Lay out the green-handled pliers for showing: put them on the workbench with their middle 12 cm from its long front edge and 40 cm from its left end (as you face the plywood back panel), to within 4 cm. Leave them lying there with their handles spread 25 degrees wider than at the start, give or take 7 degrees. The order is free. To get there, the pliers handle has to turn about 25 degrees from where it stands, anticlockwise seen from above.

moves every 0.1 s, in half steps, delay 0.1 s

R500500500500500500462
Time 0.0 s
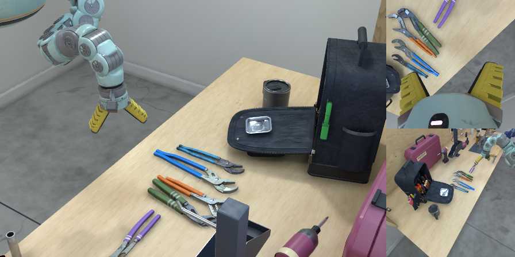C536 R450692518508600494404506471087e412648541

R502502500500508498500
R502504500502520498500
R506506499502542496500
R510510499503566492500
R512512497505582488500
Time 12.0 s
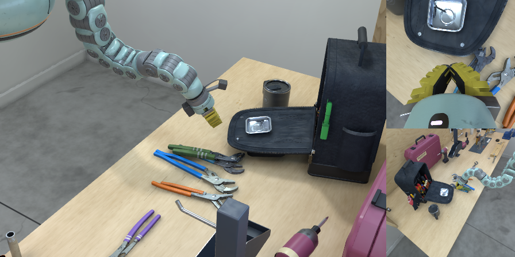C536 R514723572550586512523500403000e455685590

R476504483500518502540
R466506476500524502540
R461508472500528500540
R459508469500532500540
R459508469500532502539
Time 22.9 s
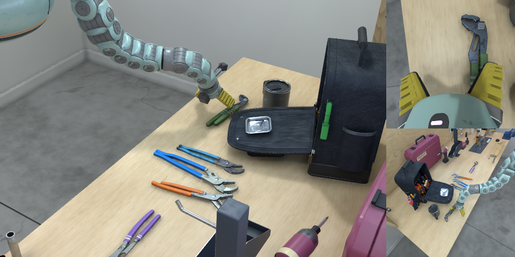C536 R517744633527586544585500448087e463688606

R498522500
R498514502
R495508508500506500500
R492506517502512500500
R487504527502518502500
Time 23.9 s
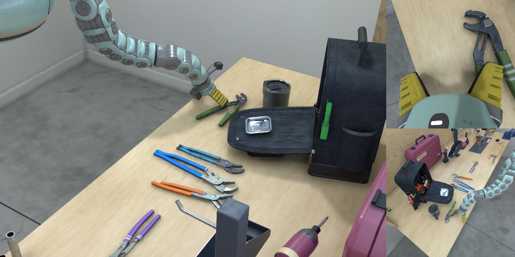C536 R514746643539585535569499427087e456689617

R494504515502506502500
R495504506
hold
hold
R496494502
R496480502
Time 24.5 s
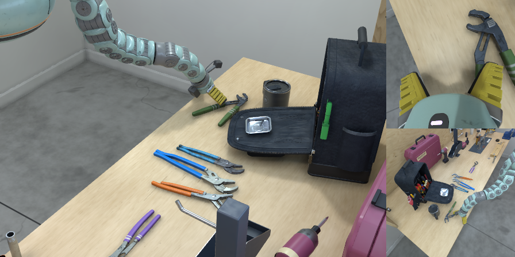C536 R514746645540585534567499425087e455688618

R494454497
R491434493e477484510
R481428488
R482432484
R483450486
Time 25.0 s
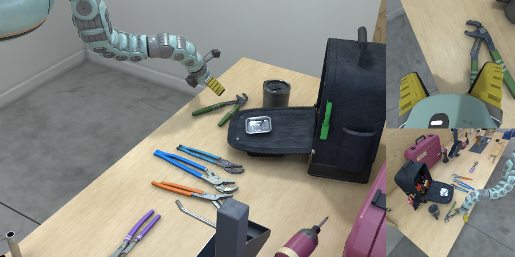C536 R510731643539585535566500425087e449684621

R489470491
R494488495
hold
hold
hold
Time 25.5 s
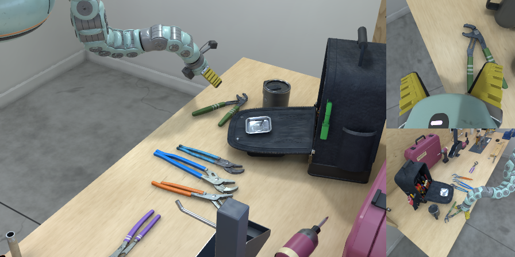C536 R508726641539586534567500425087e447682621

hold
hold
hold
hold
hold
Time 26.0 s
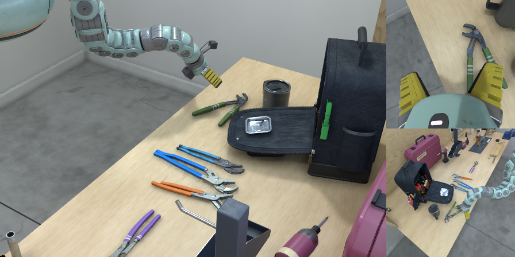C536 R509726641539586534566500425087e447682621

hold
hold
hold
hold
hold
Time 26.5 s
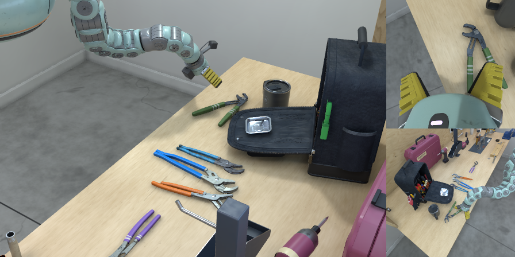C536 R509726641539586534566500425087e447682621

done
